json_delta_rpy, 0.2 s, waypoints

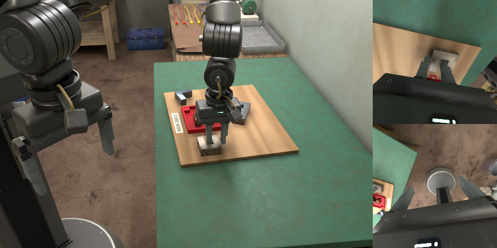R 457 8 253, 0 0 -100, 0 -100 0, 110. L 419 419 43, 0 0 -100, -61 -79 0, 28. Base. Camera 839 -145 599, -56 59 -58, 73 68 -1

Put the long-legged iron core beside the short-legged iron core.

{"right": {"position": {"x": -0.3, "y": -0.1, "z": 0.1}}, "left": {"position": {"x": -0.1, "y": 0.2, "z": -1.1}, "grip": 0.00}, "base": {"forward": 0.1, "left": 0.0, "turn_left": 0.0}}
